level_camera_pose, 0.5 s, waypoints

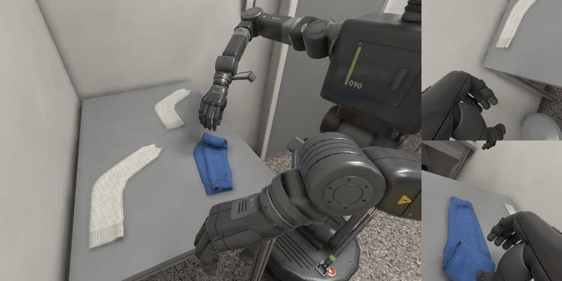R 17 427 634, -10 96 -26, -34 -28 -90, 48, tips 15 15 124, 21 78 125, 4 79 125, -13 79 122, -28 81 109. L 30 367 163, -3 98 -17, 98 0 -19, 31, tips 15 -24 124, 21 -70 125, 4 -70 125, -12 -70 122, -27 -72 109. Base. Camera 707, 0 62 78, 100 0 0
R504607409490596474466472410048t500500500i500500500m500500500r500500500l500500500 L508592291497598483598500481031t500500500i500500500m500500500r500500500l500500500 B500500500

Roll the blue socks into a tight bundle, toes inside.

R506625409492598480463478410046t500504500i500498500m500499500r500497500l500497500 L507592291
